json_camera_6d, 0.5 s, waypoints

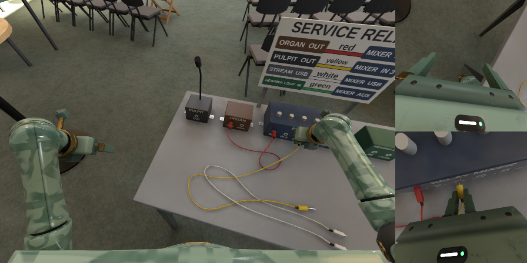R 423 43 690, 12 25 96, 96 20 -18, 14. L -354 62 567, 0 23 97, 100 1 0, 110. Base. Head 0 52. Camera 619, 0 -62 -79
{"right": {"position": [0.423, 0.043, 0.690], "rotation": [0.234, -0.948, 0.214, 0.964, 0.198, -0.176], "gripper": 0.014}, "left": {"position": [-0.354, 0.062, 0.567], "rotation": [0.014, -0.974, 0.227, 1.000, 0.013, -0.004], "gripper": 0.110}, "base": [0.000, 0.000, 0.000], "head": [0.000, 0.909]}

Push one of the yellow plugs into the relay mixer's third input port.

{"right": {"position": [0.429, 0.030, 0.700], "rotation": [0.236, -0.950, 0.203, 0.963, 0.201, -0.179], "gripper": 0.000}, "left": {"position": [-0.353, 0.061, 0.568], "rotation": [0.015, -0.975, 0.222, 1.000, 0.012, -0.012], "gripper": 0.110}, "base": [0.000, 0.000, 0.000], "head": [-0.007, 0.907]}
